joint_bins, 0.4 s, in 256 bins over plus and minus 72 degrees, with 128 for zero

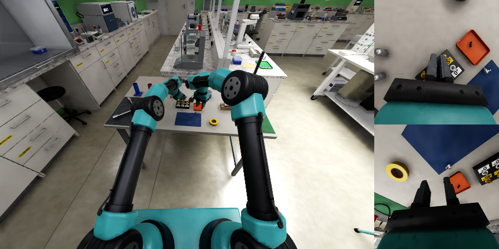R joints -16 54 72 -21 62 63, 746 -108 941, -2 0 -100, 58 82 -1, 32. L joints -12 71 40 16 44 122, 899 13 899, 39 -56 -74, -83 -56 -1, 6. Camera 49 -1 1500, 68 -1 -74, -2 -100 0

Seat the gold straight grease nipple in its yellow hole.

128 128 128 128 128 128 86 128 129 127 129 127 127 0
